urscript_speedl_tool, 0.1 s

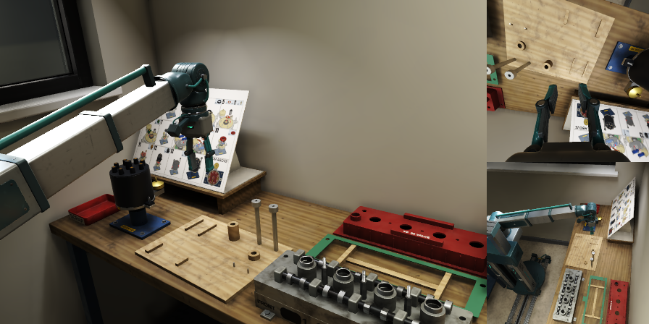R -142 367 1012, 0 100 0, -91 -1 41, 38. Base. Camera 587, -3 34 94, 100 8 0

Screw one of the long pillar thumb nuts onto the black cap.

speedl(in_tool([0.044, -0.223, 0.076, 0.05, 0.04, -0.67]), a=5)
rq_move(155)
set_base([0.000, 0.000, 0.00])
